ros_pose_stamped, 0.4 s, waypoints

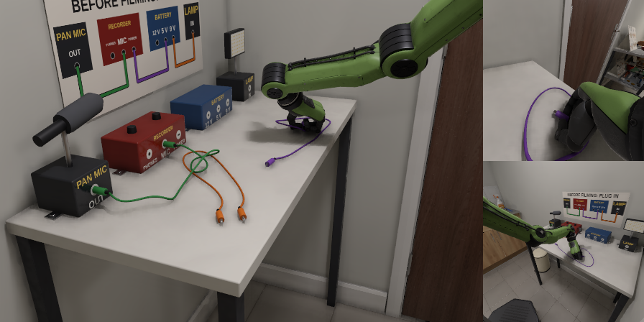R 329 -615 -5, 1 -45 -89, -100 -2 0, 2, tips 19 34 106, 19 59 107, 6 44 74, -10 40 67. Base. Camera 639 500 419, -11 -91 -41, -99 13 -2
pose: {position: {x: 0.3287, y: -0.6145, z: -0.0047}, orientation: {x: 0.694, y: -0.681, z: 0.167, w: 0.162}}
gripper: {position: 0.0020}
thumb: {thumb_x: 0.0191, thumb_y: 0.0343, thumb_z: 0.1059}
index: {index_x: 0.0185, index_y: 0.0590, index_z: 0.1067}
middle: {middle_x: 0.0064, middle_y: 0.0436, middle_z: 0.0742}
ring: {ring_x: -0.0099, ring_y: 0.0401, ring_z: 0.0675}
base: {forward: 0.0000, left: 0.0000, turn_left: 0.000}

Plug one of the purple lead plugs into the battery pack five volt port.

pose: {position: {x: 0.3257, y: -0.6147, z: -0.0098}, orientation: {x: 0.695, y: -0.681, z: 0.164, w: 0.163}}
gripper: {position: 0.0000}
thumb: {thumb_x: 0.0186, thumb_y: 0.0436, thumb_z: 0.1016}
index: {index_x: 0.0194, index_y: 0.0519, index_z: 0.1036}
middle: {middle_x: 0.0064, middle_y: 0.0436, middle_z: 0.0710}
ring: {ring_x: -0.0099, ring_y: 0.0402, ring_z: 0.0632}
